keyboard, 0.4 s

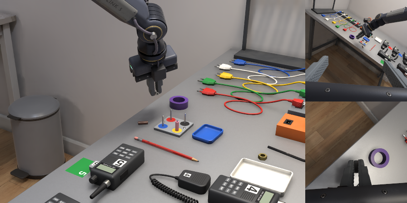R 6 462 1033, 5 91 41, 92 -20 33, 8. L -492 250 1160, 93 33 -18, -7 -32 -94, 110. Camera 527, 0 43 90, 100 0 0

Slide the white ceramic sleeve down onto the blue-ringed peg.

R> d1 r10 s12 k10 q9 l10 x8
